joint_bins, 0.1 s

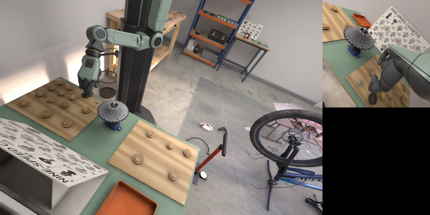R joints 75 -5 106 28 -75 -48, 293 -374 104, 2 -1 -100, 88 -47 3, 27, tips 22 24 129, 22 88 130, 8 52 89, -14 49 79. Torso joints 820. Base. Camera 900 -448 637, -55 48 -68, 43 87 26

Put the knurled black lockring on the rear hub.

139 133 117 137 120 103 60 128 128 128 128 128 128 128 128 128 128 128 128 128 128 128 128
